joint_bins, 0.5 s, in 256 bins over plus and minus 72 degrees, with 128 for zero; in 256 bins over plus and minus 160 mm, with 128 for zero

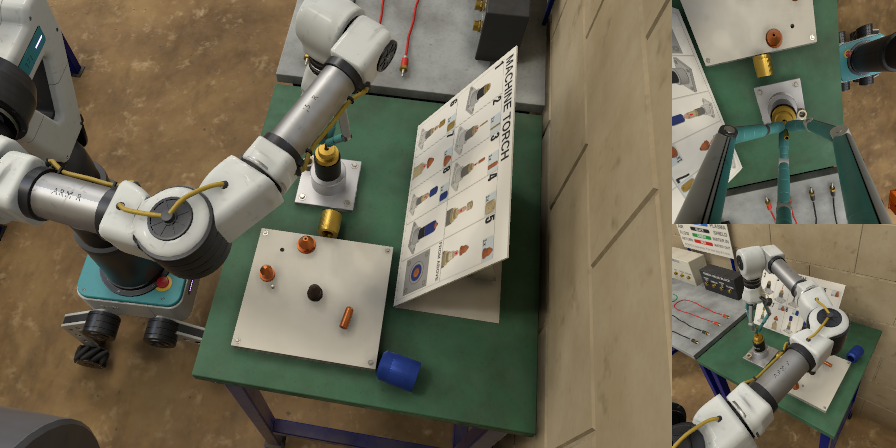R joints 99 19 -83 79 -84 99 106, 547 32 1000, -5 4 -100, -71 70 6, 3, tips 0 -5 199, 7 5 199, -8 4 199. Torso joints 307. Camera 671 -635 1912, -8 47 -88, 99 13 -2

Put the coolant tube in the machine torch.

127 128 127 129 127 127 128 0 128 128 128 128 128 128 128 128 128 128
